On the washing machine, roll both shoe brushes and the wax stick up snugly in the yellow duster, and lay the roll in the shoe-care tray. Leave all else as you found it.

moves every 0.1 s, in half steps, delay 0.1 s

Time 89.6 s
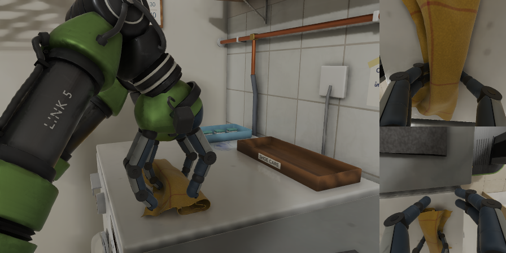C512 R492546341500600500406500465045t500468646i512531647m488531647e450544272 L487563394500600500593500538041t500535646i512476648m488477648e413555344

Lt500498499m500508499
Lt500498499i500508499
Lt500499499i500508499m500508499
Lt500499500i500508499m500503499
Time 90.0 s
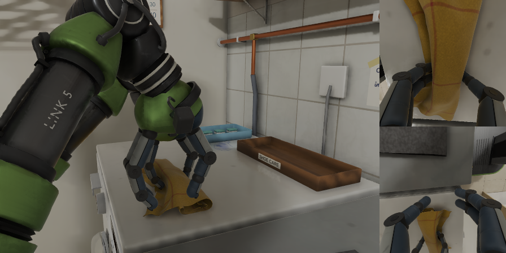C512 R492546341499600500406499465045t500468646i512531647m488531647e450544272 L487563394500600500593500538041t500538646i512480648m488481648e413555344

Lt500499500i500508499
Lt500499500i500508499
Lt500499499i500504498m500503499
Lt500493499i500507497m500506498
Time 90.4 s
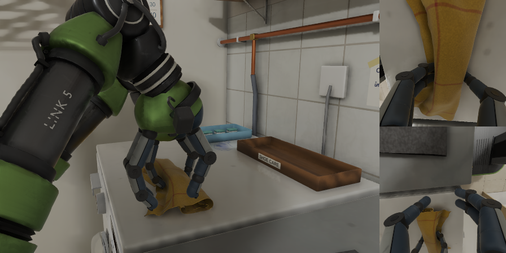C512 R492546341499600500406499465045t500468646i512531647m488531647e450544272 L487563394500600500593500538041t500541646i512484648m488482647e413555344

Lt500488498i500510496m500509497
Lt500484497i500512495m500511496
hold
L499484497t500485498
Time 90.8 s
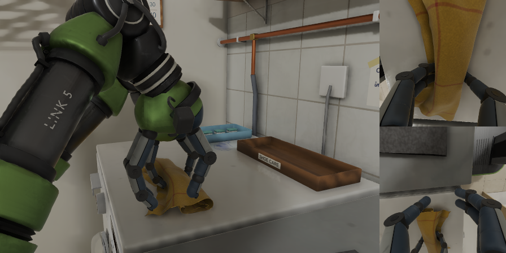C512 R492546341499600500406499465045t500468646i512531647m488531647e450544272 L487563394500600500593500538039t500540645i512484647m488484647e413555344

L498460499500502500500
L500432500500506500500
L503410499501510498500
L513402504501510498500i500511496
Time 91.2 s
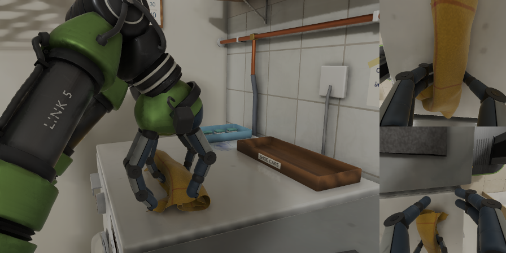C512 R492546341500600500406499465045t500468646i512531647m488531647e450544272 L487557394500600500593500536037t500539645i512485646m488485646e417553347

L532402511502510496500
L557418524503508495500
L583442534504506493500
L600466540504504493500i500511496
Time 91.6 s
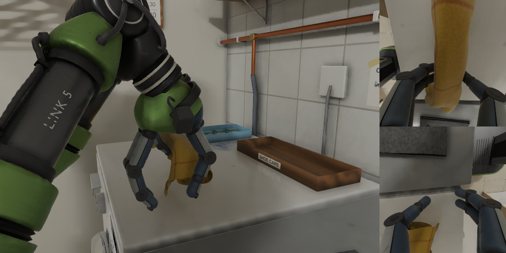C512 R492546341500600500406500465045t500468646i512531647m488531647e450544272 L493543397502600501595498531036t500539645i512486646m488484646e428547355

L609480545504502491500
L614488545505500489500t500486498
L616492546506500487500
L615494547504500487500
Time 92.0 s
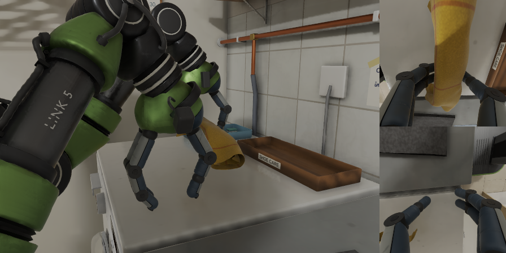C512 R492546341500600500406500465045t500468646i512531647m488531647e450544272 L511540404507600502595493530036t500539645i512486647m488484646e438540360

L615496547505498485500
L613498547507498481500
L613500547509498478500m500511496
L613502547510496476500
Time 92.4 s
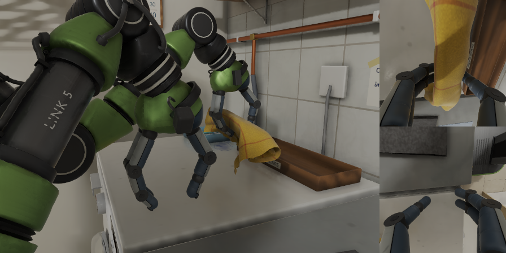C512 R492546341500600500406500465045t500468646i512531647m488531647e450544272 L529539412514599505594485530036t500538645i512486647m488484646e446533364

L613502547509496473500
L613504547510494471500
L613506547511494470500
L611506546511494468500
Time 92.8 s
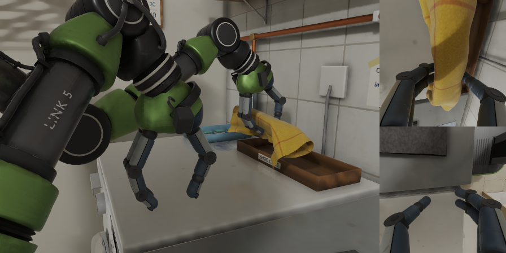C512 R492546341500600500406500465045t500468646i512531647m488531647e450544272 L548540420527596510591471531036t500538645i512486647m488484646e452527367

L611506546511496468500
L600504542510496471500
L585504535508496475500i500512496
L559502525505496480500
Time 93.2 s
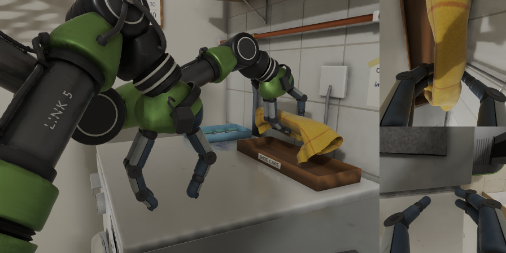C512 R492546341500600500406500465045t500468646i512531647m488531647e450544272 L566542428541590515584456532036t500538645i512485647m488484646e458518370

L534500512
hold
hold
hold
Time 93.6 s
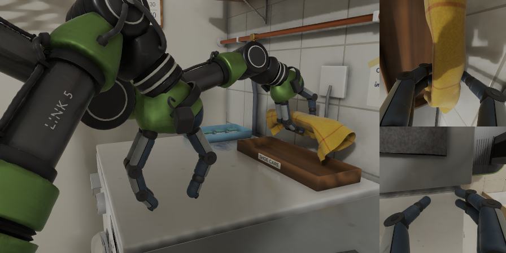C512 R492546341500600500406500465045t500468646i512531647m488531647e450544272 L572542431547587517581450532036t500538645i512485647m488484646e459516370

hold
hold
hold
hold
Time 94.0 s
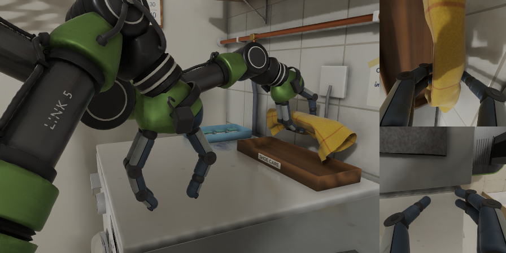C512 R492546341499600500406499465045t500468646i512531647m488531647e450544272 L572542431547587517580450532036t500538645i512485647m488484646e459516370

hold
hold
hold
hold
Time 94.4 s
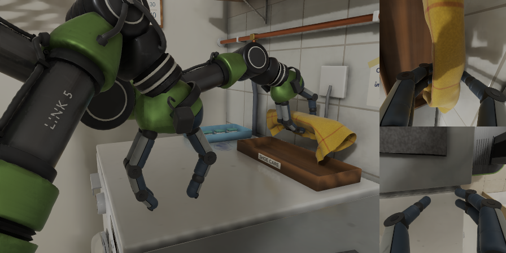C512 R492546341499600500406499465045t500468646i512531647m488531647e450544272 L572542431547587517580450532036t500538645i512485647m488484646e459516370

hold
hold
hold
hold
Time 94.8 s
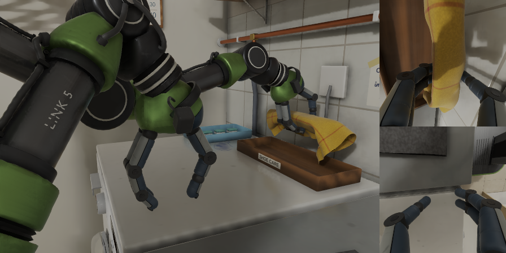C512 R492546341499600500406499465045t500468646i512531647m488531647e450544272 L572542431547587517580450532036t500538645i512485647m488484646e459516370

hold
hold
hold
hold
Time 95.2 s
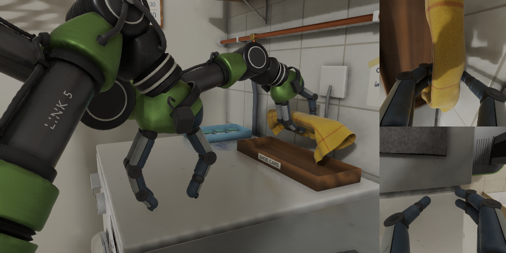C512 R492546341499600500406499465045t500468646i512531647m488531647e450544272 L572542431547587517580450532036t500538645i512485647m488484646e459516370

hold
hold
hold
hold
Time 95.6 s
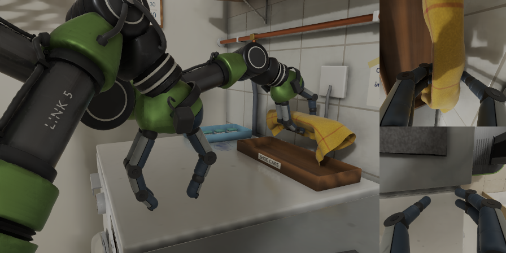C512 R492546341499600500406499465045t500468646i512531647m488531647e450544272 L572542431547587517580450532036t500538645i512485647m488484646e459516370

hold
hold
hold
hold
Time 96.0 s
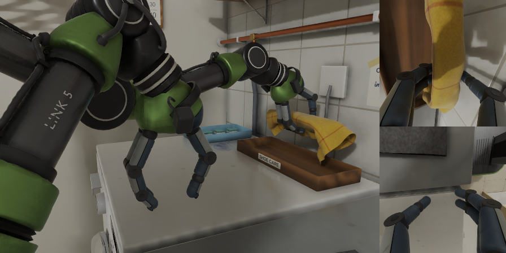C512 R492546341499600500406499465045t500468646i512531647m488531647e450544272 L572542431547587517580450532036t500538645i512485647m488484646e459516370

hold
hold
hold
hold
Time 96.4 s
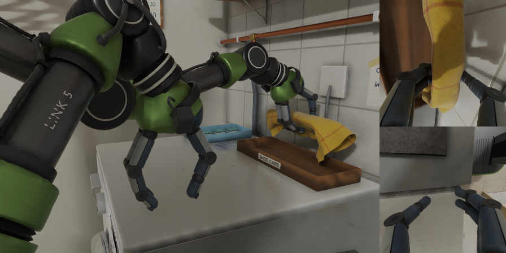C512 R492546341499600500406499465045t500468646i512531647m488531647e450544272 L572542431547587517580450532036t500538645i512485647m488484647e459516370

hold
hold
hold
hold
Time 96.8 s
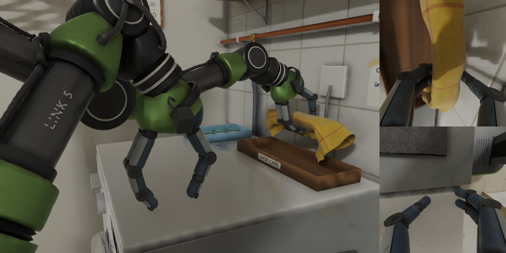C512 R492546341499600500406499465045t500468646i512531647m488531647e450544272 L572542431547587517580450532036t500538645i512485647m488484646e459516370

hold
hold
hold
hold
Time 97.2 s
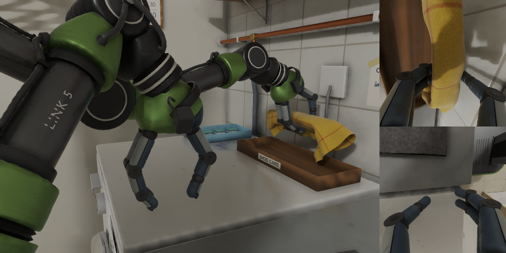C512 R492546341499600500406499465045t500468646i512531647m488531647e450544272 L572542431547587517580450532036t500538645i512485647m488484647e459516370

hold
hold
hold
hold
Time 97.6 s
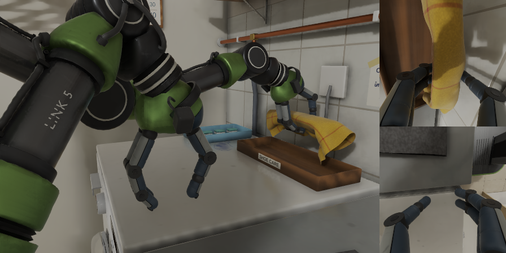C512 R492546341499600500406499465045t500468646i512531647m488531647e450544272 L572542431547587517580450532036t500538645i512485647m488484647e459516370

hold
hold
hold
hold
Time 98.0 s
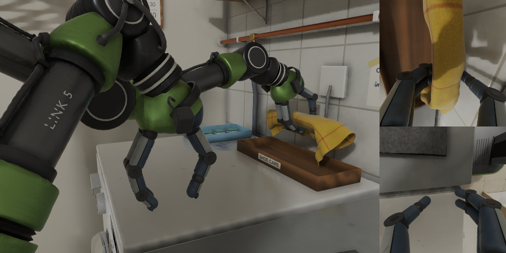C512 R492546341499600500406499465045t500468646i512531647m488531647e450544272 L572542431547587517580450532036t500538645i512485647m488484646e459516370

hold
hold
hold
hold
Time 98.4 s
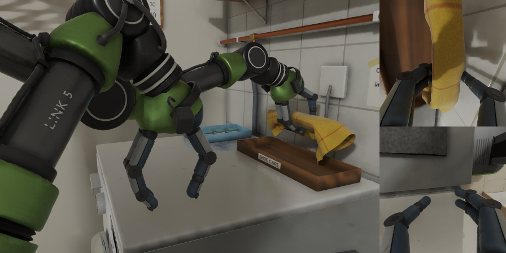C512 R492546341499600500406499465045t500468646i512531647m488531647e450544272 L572542431547587517580450532036t500538645i512485647m488484646e459516370

hold
hold
hold
hold
